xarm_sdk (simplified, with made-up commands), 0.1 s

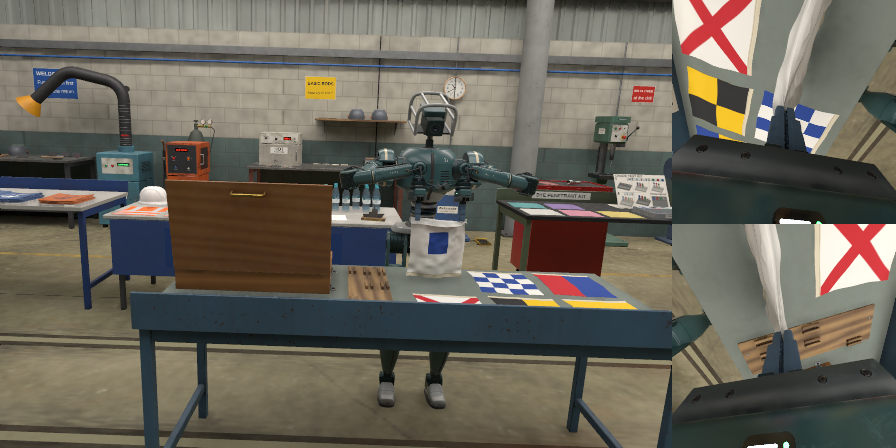R 398 -96 270, 20 -1 -98, 98 0 20, 2. L 402 92 273, 22 0 -98, -98 1 -22, 2. Base. Camera 2496 -443 663, -98 0 -20, -1 100 3
right.set_servo_cartesian([398.2, -96.1, 269.6, 168.6, 0.6, 89.8])
right.set_gripper_position(17)
left.set_servo_cartesian([401.9, 92.4, 272.7, -167.4, 0.0, -90.3])
left.set_gripper_position(16)
base.move(0.0, 0.0, 0.0)

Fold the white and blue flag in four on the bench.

right.set_servo_cartesian([398.2, -96.1, 269.7, 168.5, 0.6, 89.8])
right.set_gripper_position(0)
left.set_servo_cartesian([401.9, 92.5, 272.8, -167.4, 0.0, -90.4])
left.set_gripper_position(0)
base.move(0.0, 0.2, 0.0)
